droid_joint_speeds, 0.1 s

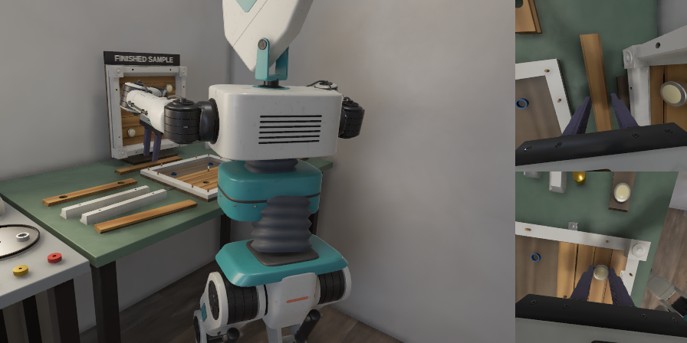R joints 98 23 -98 93 -83 85 -51, 464 -71 60, 0 -1 -100, -86 -51 0, 35. L joints 95 20 -104 44 -88 78 -35, 676 259 50, 18 10 -98, 84 50 21, 48. Torso joints 282. Base. Camera -865 412 476, 88 -36 -30, -37 -93 6

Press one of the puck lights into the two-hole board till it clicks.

[0.00, 0.00, 0.00, 0.00, 0.00, 0.00, 0.00, 0.80, 0.00, 0.00, 0.00, 0.00, 0.00, 0.00, 0.00, 0.63, 0.000, 0.000, 0.000, 0.00]
